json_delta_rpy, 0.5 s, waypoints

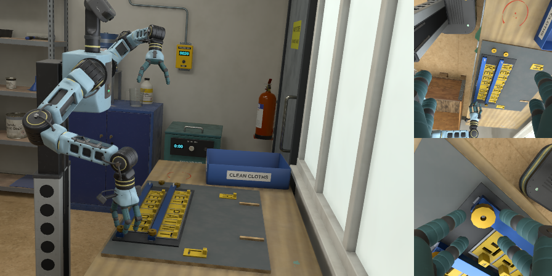R 245 -544 53, 5 6 -100, -53 85 2, 36, tips 18 -26 131, 19 26 131, -19 26 131, -19 -26 131. L 301 139 445, -1 -34 -94, 100 0 -1, 112, tips 19 66 131, 19 -66 131, -19 -66 131, -19 66 131. Base. Camera 330 -1801 652, 12 97 -23, 99 -10 7

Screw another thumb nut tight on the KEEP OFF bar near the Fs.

{"right": {"position": {"x": 0.1, "y": 0.0, "z": 0.2}, "rotation": {"roll": 0.0, "pitch": -0.2, "yaw": -0.1}, "grip": 0.24, "thumb": {"thumb_x": 0.0, "thumb_y": 4.0, "thumb_z": 0.0}, "index": {"index_x": 0.0, "index_y": -4.5, "index_z": 0.0}, "middle": {"middle_x": 0.0, "middle_y": -4.5, "middle_z": 0.0}, "ring": {"ring_x": 0.0, "ring_y": 4.5, "ring_z": 0.0}}, "left": {"position": {"x": 0.0, "y": 0.1, "z": 0.0}}, "base": {"forward": 0.0, "left": -0.1, "turn_left": 0.0}}
